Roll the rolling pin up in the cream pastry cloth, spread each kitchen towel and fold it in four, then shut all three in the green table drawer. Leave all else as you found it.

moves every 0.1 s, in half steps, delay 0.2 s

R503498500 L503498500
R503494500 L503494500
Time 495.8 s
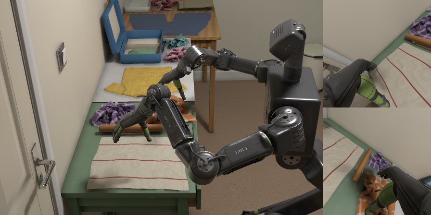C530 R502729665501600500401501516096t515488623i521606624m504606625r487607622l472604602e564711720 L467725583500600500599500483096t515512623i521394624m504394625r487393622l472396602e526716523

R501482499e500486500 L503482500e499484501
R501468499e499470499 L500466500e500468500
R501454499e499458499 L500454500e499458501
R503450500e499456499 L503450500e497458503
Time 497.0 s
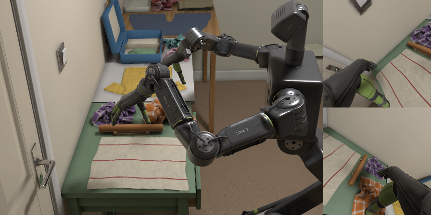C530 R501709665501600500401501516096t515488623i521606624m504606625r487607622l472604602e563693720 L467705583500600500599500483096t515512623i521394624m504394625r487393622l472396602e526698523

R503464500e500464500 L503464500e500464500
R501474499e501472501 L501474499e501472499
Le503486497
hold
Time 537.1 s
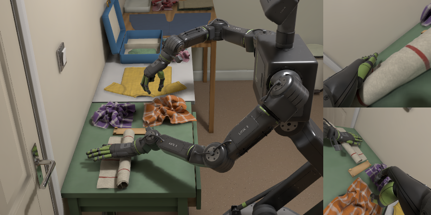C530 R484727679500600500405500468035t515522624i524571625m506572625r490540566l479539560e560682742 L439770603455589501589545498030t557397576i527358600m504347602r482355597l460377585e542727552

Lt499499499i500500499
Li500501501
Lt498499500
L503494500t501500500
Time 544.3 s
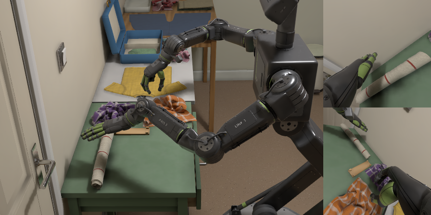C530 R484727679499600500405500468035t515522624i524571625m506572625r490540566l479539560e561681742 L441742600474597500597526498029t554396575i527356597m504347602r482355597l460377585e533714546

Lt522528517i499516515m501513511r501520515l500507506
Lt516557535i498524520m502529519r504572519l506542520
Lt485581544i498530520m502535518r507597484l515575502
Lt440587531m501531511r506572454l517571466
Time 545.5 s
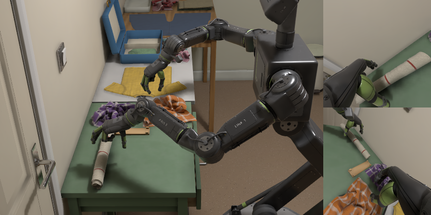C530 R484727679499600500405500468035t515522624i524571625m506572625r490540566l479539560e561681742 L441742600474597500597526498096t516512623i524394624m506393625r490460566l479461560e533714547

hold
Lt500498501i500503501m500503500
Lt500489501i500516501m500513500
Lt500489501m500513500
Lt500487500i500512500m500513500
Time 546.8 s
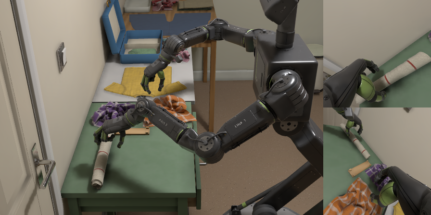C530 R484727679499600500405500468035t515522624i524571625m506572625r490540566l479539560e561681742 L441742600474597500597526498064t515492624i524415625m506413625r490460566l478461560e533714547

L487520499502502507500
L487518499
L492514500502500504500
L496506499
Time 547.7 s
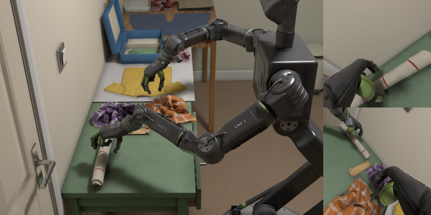C530 R484727679499600500405500468035t515522624i524571625m506572625r490540566l479539560e561681742 L437747600469595501595531498064t515493624i524414625m506413625r490460566l478461560e534716549

L501496499
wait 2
L499510499
L493522499
L490536499
L487540499
L490538499
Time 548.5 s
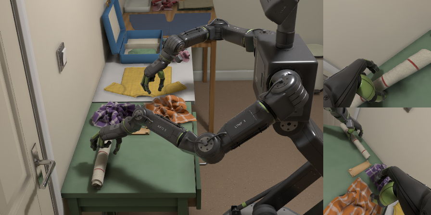C530 R484727679499600500405500468035t515522624i524571625m506572625r490540566l479539560e561681742 L436750600469595501595531498064t515493624i524414625m506413625r490460566l478461560e534716550

L493528499
L499514499
L501502499
hold
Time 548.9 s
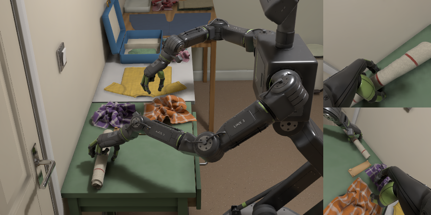C530 R484727679499600500405500468035t515522624i524571625m506572625r490540566l479539560e561681742 L433758600469595501595531498064t515493624i524414625m506413625r490460566l478461560e534718553

hold
L503506497t501495500i500505500m500505500
L503510497
L503512497t501494500i500505500m500505500
Lt501495500i500505500m500505500
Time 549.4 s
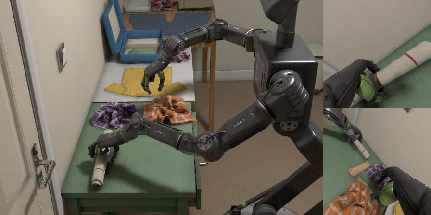C530 R484727679499600500405500468035t515522624i524571625m506572625r490540566l479539560e560681742 L433758600470595501595531498063t514493624i524415625m506414625r490460566l478461560e534717554

L501512496t501495500i500505500m500505500
L501512496t500496500i500505500m500505500
L501512496t500495501i500505500m500505500
L501512496i500505500m500505500
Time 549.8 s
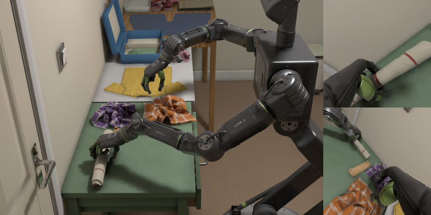C530 R484727679499600500405499468035t515522624i524571625m506572625r490540566l479539560e560681742 L433758601470595501595530498050t515487624i524423625m506421625r490460566l478461560e534718554

Lt500496501i500505500m500504500
Lt500496500i500505500m500504500
L503512494t500496500i500505500m500504500
Lt500496500i500506500m500504500
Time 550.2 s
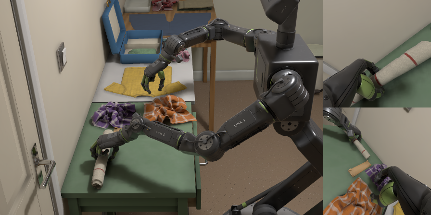C530 R484727679499600500405500468035t515522624i524571625m506572625r490540566l479539560e560681742 L433759601470595501595530498038t515481624i524428626m506427625r490460566l478461560e534718554

Lt500496500i500507499m500505500
Li500503499m500505500
Lt501500500m500506499
Lt500496500i499504499m500503499
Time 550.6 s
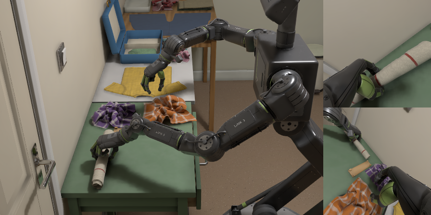C530 R484727678499600500405500468035t515522624i524571625m506572625r490540566l479539560e560681742 L433759601469595501595531498034t515479624i524430626m506430626r490460566l478461560e534718554

L503512494t501489498i499508498m500506497r500500498l501499498
L497512494t502481496i498512498m500510497r500500497
L487512493t502478495i498513497m500511496r500500497l501500497
L472512492r500500497l501500497
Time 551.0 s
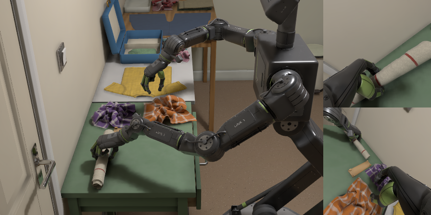C530 R484727679499600500405499468035t515522624i524571625m506572625r490540566l479539560e560681742 L433759601469595501595531498033t515479624i524431626m506431626r490460565l479461559e534718554

L459514491r500500497
L452514490r500500497l500500498
L450514488r500499497l500500498
L460514490l500500498
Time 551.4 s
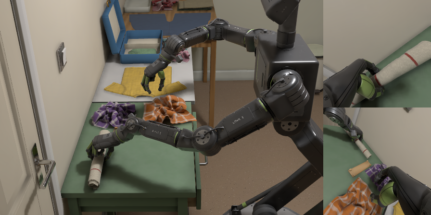C530 R484727679499600500405499468035t515522624i524571625m506572625r490540566l479539560e560681742 L428759600470595501595530498032t516479624i524432626m506432625r490460561l479461556e531714560

L476514491r500499497l500499498
L490514490l500499498
Lr500499498
Ll500499499
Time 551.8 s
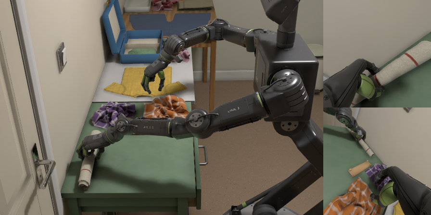C530 R484727679499600500405499468035t515522624i524571625m506572625r490540566l479539560e560681742 L419759600470595502595530498032t516479624i524432626m506432625r490459558l479460553e527705572

Lr500499499
Lr499499499l500499499
hold
L500500497500500500500
hold
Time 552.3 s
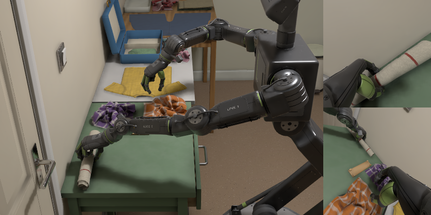C530 R484727679499600500405499468035t515522624i524571625m506572625r490540566l479539560e560681742 L419759600470595502595530498032t516479624i524432626m507432625r490458556l478459551e526704573

hold
hold
hold
L504496498500500500500
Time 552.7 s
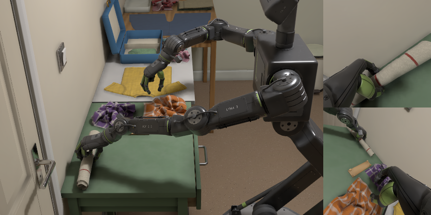C530 R484727678500600500405500468035t515522624i524571625m506572625r490540566l479539560e560681742 L418759600470595502595530498032t516479624i524432626m507432625r489457556l478458551e526703573

hold
hold
hold
hold
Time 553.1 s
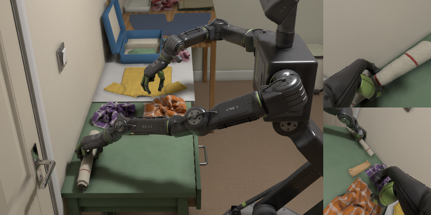C530 R484727678499600500405500468035t515522624i524571625m506572625r490540566l479539560e560681742 L418759600471596502596529498032t516479624i524432626m507432625r489457556l478458551e526704573

Rt500506499i500497499m500497499r500500499l500500499 L504504496499500501500t500484497i499507498m499505498r500500502l500501501
Rt500501500i500499500m500499500r499500500l500501500 L505512491t500497500i500496500m500495500r501502506l501502505
Rt500507499i500496500m500496499r500500499l500500499 L505514491499500501500t499508500i500487500m500487500
Rt500498501i500501501m500500501r500500501l500500501 Lt499511500i500487500m500486500r500501507l501501506
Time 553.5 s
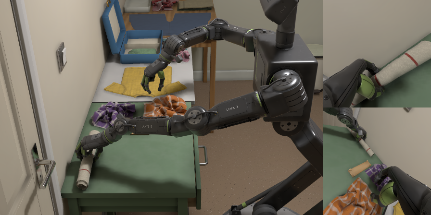C530 R484727679499600500405499468030t515525624i524570625m506570625r490540566l479539559e561681742 L418759600470595501595530497033t516479624i524431626m506432625r490458557l478459552e526704573

Ri500501500 Lt498513500
Lt498514500m500497500r500500504l501501503
Rm500501500 Lt498515500l500500502
Lt497516500i500500499l500500501
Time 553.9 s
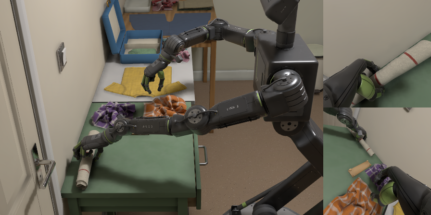C530 R484727679499600500405500468031t515524625i524570625m506570626r490540567l478539560e560681742 L418759600469595502595531497048t516481624i524418626m506417625r490459565l479461558e526703574

Lt497517500
Lt497519501
Lt497519500
L508514491t497519500
Li500500501
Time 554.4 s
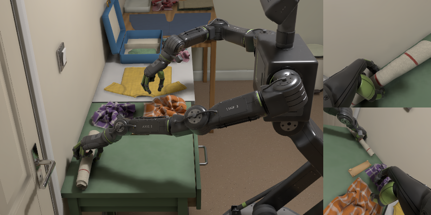C530 R484727679499600500405500468032t515523625i524570625m507571626r490540567l478539560e560681742 L418759600469595502595531497051t516484623i524417625m506417625r490459566l479461560e526703574

Lt498517500
L510512493
L513506493
R501496499 L515492493t498514499
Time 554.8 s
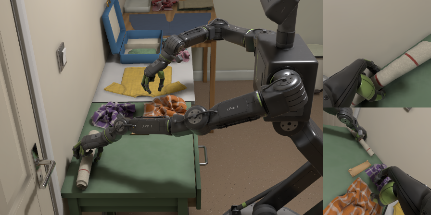C530 R484727679499600500405499468032t515523625i524570625m507571626r490540567l478539560e560681742 L418758600469595502595531497056t515488624i524417626m506417625r490459566l479461560e526703573

L518476492
R502498504500504500500 L521460498t499502499
R500504511500512500500 L530452504500502500500t501490500
R496508524500522500500 L544452512498508496500t502487501
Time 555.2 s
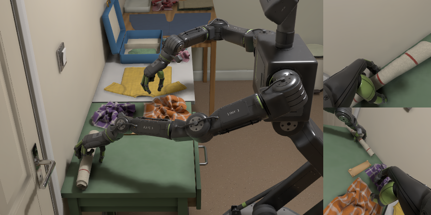C530 R484727679500600500405500468032t515523625i524570625m507571626r490540567l478539560e561681742 L420756599470595501595530497070t513502624i524417626m506417625r490459566l479461560e528707566

R492512534500528500500 L560454521498514490500
R490514540500534500500 L573458528498520487500t501495500
R488514541500536500500 L581460533498522484500e506500459
R488514541500538500500 L583464538497524483500
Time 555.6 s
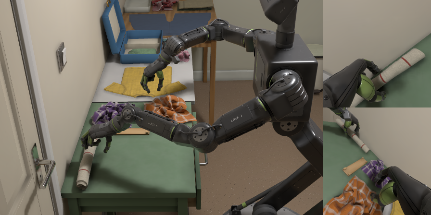C530 R482729684500600500402500482032t515523625i524570625m507571626r490540567l478539560e562682742 L429746602473596502596527492059t515491625i524417626m506417625r490459566l479461560e530711556

R488514541500538500500 L580468538495526485500
R488512541500536500500 L576480542497528486500
R488514541500536500500 L570490548495530487500
R488514541500538500500 L565498551496532490500
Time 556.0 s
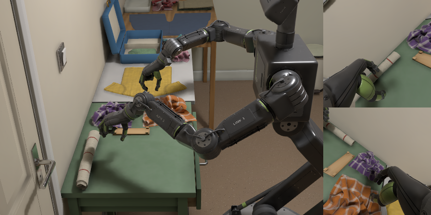C530 R480733693500600499401500510032t515523625i524570625m507571626r490540567l478539560e562684742 L447739610483599503595517475057t515489624i524417626m506417625r490459566l479461560e531711548

R490514543503538500500 L562500554496534490500
R490514543503536500500e490502493 L562504554496534490500
R490516540500534500500e490500493 L561504555497532492500
R491522533500530500500 L559504551497530492500
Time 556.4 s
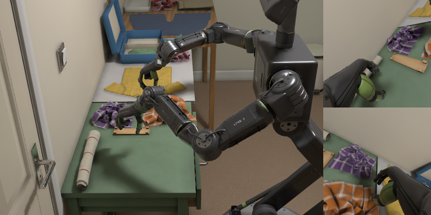C530 R477736703500600500407500538032t515523625i524570625m507571626r490540567l478539560e561685741 L462738621491600502587509452057t515489624i524417626m506417625r490459566l479461560e532712548

R494532524500522500500 L553502545497528492500
R496544513500512500500 L540502533497522494500
R500552503501506501500 L527500521498516496500
R501542499 L514498508
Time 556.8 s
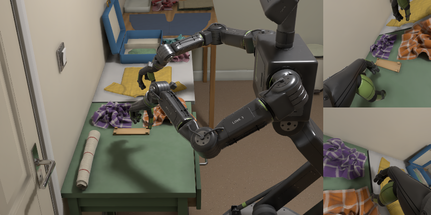C530 R474742711500600499418501557032t515523625i524570625m507571626r490540567l478539560e559687740 L474739632497600500574502433057t515489624i524417626m506417625r490459566l479461560e531712552

R503526497 L504498501
R503512497 L501498499500500500500
hold
hold
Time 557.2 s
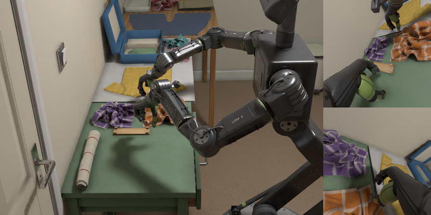C530 R474752711500600500420500559032t515523625i524570625m507571626r490540567l478539560e558691739 L478740635499600499569500428057t515489624i524417626m506417625r490459566l479461560e531712553

hold
hold
hold
R501494499
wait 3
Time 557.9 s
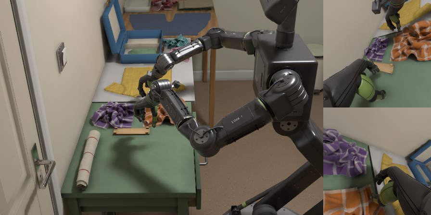C530 R474752711500600500419500559032t515523625i524570625m507571626r490540567l478539560e558691739 L478740635499600499569500428057t515489624i524417626m506417625r490459566l479461560e531712554

R501500499500492500500t500504499i500499500m500498499r500500499l501500499
R503502500500484500500t501513497i499495499m500494498r500500498l501500498
R504506501500474500500t500506499i500498500m500498499r500500499l500500499
R504508501500466500500t501512497i500495499m500494499r500500498l500500498
R504510501500464500500t499494501i501501500m500501501r500500501l500500501
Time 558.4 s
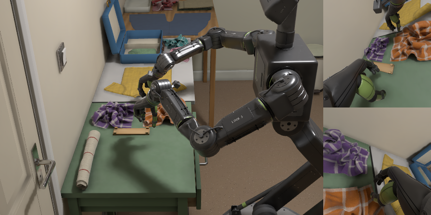C530 R474752711500600500416500554025t516528624i523568625m507568625r490540566l479539559e559691739 L478740635499600499569500428057t515489624i524417626m506417625r490459566l479461560e531712554

R503510503500464500500i500501501
R503510503500462500500i500502501
R503508503501464501500e513490510
R504506501501472501500
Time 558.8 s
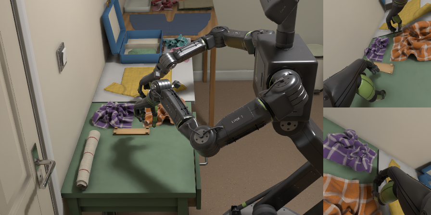C530 R474755712501600500405501531023t515529623i524567625m507567625r490540566l479539559e564690742 L478740635499600499569500428057t515489624i524417626m506417625r490459566l479461560e531712554

R503502500500480500500
hold
R501498499500496500500
hold
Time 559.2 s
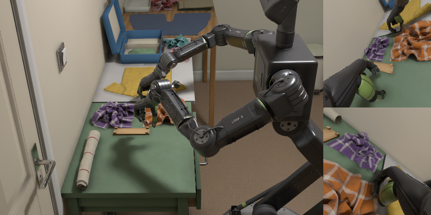C530 R475757713500600500400500509026t515526624i524568625m507567625r490540566l479539560e566689744 L478740635499600499569500428057t515489624i524417626m506417625r490459566l479461560e531712554

hold
R503498497
R504504496
R507510493
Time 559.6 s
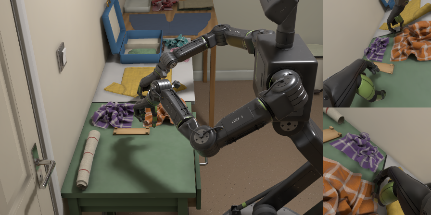C530 R475757713500600500400500507026t515526624i524568625m507567625r490540566l479539560e566689744 L478740635499600499569500428057t515489624i524417626m506417625r490459566l479461560e531712554

R506514494
R503514497
R501512499
R501510499
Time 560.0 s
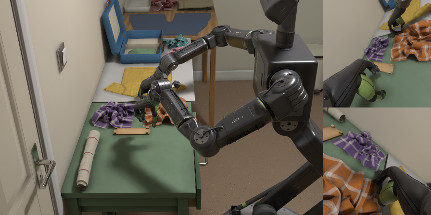C530 R475760712501600500400501507026t515526624i524568625m507567625r490540566l479539560e566690744 L478740635499600499569500428057t515489624i524417626m506417625r490459566l479461560e531712554

R501508499
R503506497
R504508498
Ri500501500
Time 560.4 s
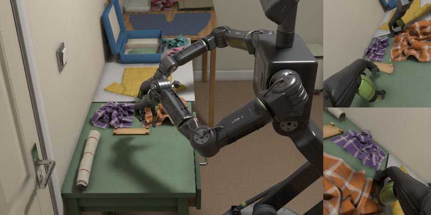C530 R475762712500600500400500507026t515526624i523567625m507567625r490540566l479539560e566691743 L478740635499600499569500428057t515489624i524417626m506417625r490459566l479461560e531712554

Rt501500501m500501501
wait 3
Rt501499500i501501500m500502500
hold
Rt501505500i500497500m500496500
hold
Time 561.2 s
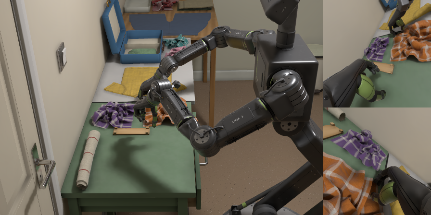C530 R475762712500600500400500507027t515526624i524568625m506568625r490540566l479539560e565691743 L478740635499600499569500428057t515489624i524417626m506417625r490459566l479461560e531712554

Rt500505500i500496500m500495500
Rt500501500i500496500m500495500
Ri500496500m500495500
Ri500496500m500495500
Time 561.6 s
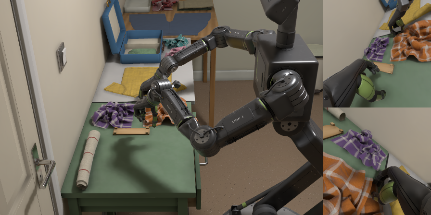C530 R475762712500600500400500507020t514528625i524564625m506563625r490540566l479539560e565691743 L478740635499600499569500428057t515489624i524417626m506417625r490459566l479461560e531712554

Ri500496500m500495500
Ri500496500m500495500
Ri500496500m500495500
Ri500495500m500495500
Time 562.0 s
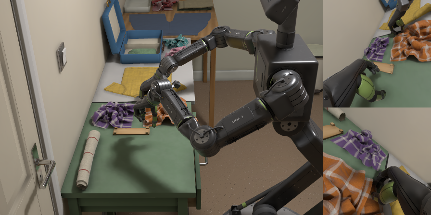C530 R475762712500600500400500507015t514527625i524559625m507556625r490540566l479539560e565691743 L478740635499600499569500428057t515489624i524417626m506417625r490459566l479461560e531712554

Ri500495500m500495500
Ri500495500m500495500
Ri500495500m500495500
Ri500495500
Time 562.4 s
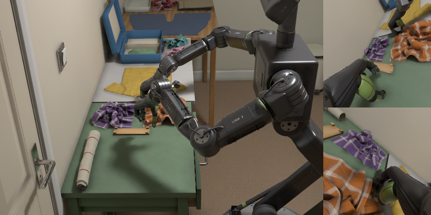C530 R475762712500600500400500507009t514527625i524553625m507550625r490540566l479539560e565691743 L478740635499600499569500428057t515489624i524417626m506417625r490459566l479461560e531712554

Rt501510498i499497499m499497498
Rt503527492i497490496m498490494r500500498l500500498
Rt505540482i495485492m497484489r500500497l501500497
Rt506541478i494482490m497482488r500500497
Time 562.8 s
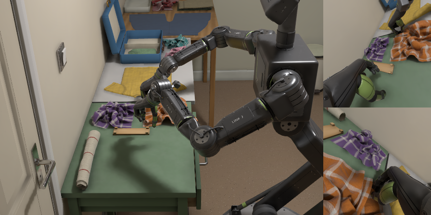C530 R475762712500600500400500507001t514531624i523548625m506545624r490540566l479539559e565691743 L478740635499600499569500428057t515489624i524417626m506417625r490459566l479461560e531712554

R504504498r500500497l501501497
R504494498r500500497
R504480498t507540478i494482490r500500497l500500498
R504462498i494482490r500500497l500500498
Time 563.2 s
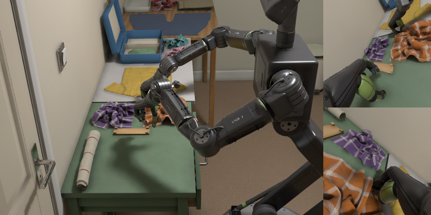C530 R475762712500600500400500507000t514535623i523546624m506545624r490540562l479540556e565691743 L478740635499600499569500428057t515489624i524417626m506417625r490459566l479461560e531712554

R501450499t507540478l500500498
R503452497r500501497l500501498
R503460497l500501498
R501476499
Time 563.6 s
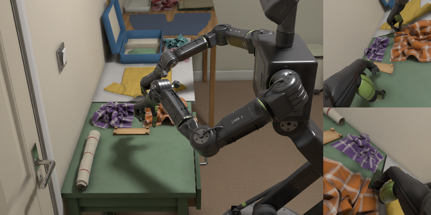C530 R475755712500600500400500507000t514535623i523545624m506546624r490540559l479540553e567688744 L478740635499600499569500428057t515489624i524417626m506417625r490459566l479461560e531712554

Rr500501499l500501499
hold
Rr499502499
R501496499 Lt500494500i500505500m500506500
R501490501 Lt500498500i500501500m500501500
R502478507 Lt500492499i500504499m500504499r500500499l500500499
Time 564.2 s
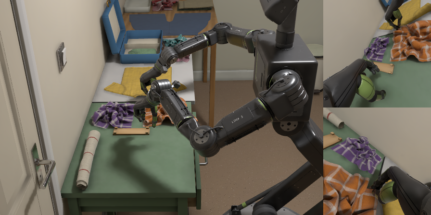C530 R475751712500600500400500507000t514535623i523545624m506546624r490542556l478542551e567687745 L478740635499600499569500428057t515489624i524417626m506417625r490459566l479461560e531712554

R503462514 Lt500496500i500505500m500505500r500501500l501500500
R503448520 Lt500496500i500505500m500505500
R503434525 Lt500497500i500505500m500504500
R506426528t507540478 L503498500t500497500i500504500m500504500
